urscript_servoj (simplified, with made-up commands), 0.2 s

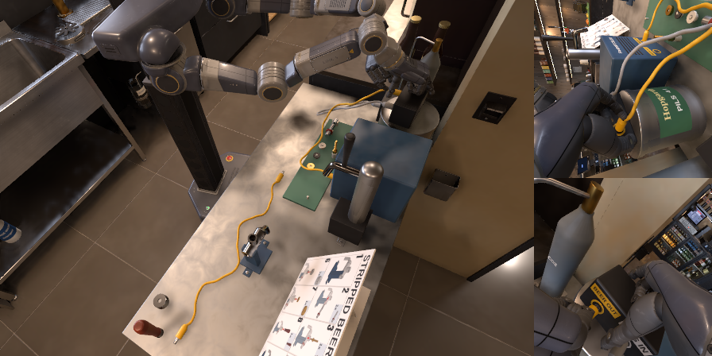R joints -16 81 10 34 -13 -69 4, 767 -50 250, 14 4 -99, 98 10 15, 69, tips 15 -8 124, 14 108 123, 6 43 75, -10 40 66, -22 39 59. L joints 16 82 -63 48 100 -60 -101, 706 13 227, 66 -21 -72, 30 95 0, 14, tips 15 -26 124, 15 -67 126, 7 -43 74, -10 -40 66, -21 -39 60. Torso joints 592. Base. Camera 611 -839 893, -23 52 -83, 96 28 -9
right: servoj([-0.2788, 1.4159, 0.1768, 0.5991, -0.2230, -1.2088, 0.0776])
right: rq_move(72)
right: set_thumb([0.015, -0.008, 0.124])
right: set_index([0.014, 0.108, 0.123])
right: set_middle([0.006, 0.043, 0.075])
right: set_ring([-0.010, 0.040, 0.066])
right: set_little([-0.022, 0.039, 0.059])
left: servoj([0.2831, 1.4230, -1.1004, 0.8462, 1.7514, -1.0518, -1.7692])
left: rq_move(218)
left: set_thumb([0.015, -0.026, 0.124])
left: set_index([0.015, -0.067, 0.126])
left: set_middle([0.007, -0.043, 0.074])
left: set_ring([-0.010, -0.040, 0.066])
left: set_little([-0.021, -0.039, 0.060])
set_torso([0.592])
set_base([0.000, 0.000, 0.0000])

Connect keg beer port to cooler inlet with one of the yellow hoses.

right: servoj([-0.2829, 1.4051, 0.1767, 0.6018, -0.2195, -1.2112, 0.0743])
right: rq_move(113)
right: set_index([0.016, 0.093, 0.128])
right: set_ring([-0.010, 0.040, 0.065])
right: set_little([-0.021, 0.039, 0.059])
left: servoj([0.2676, 1.4274, -1.0951, 0.8167, 1.7538, -1.0540, -1.7841])
left: rq_move(217)
left: set_thumb([0.014, -0.026, 0.124])
left: set_ring([-0.010, -0.040, 0.065])
left: set_little([-0.021, -0.039, 0.059])
set_base([0.000, 0.000, -0.0004])
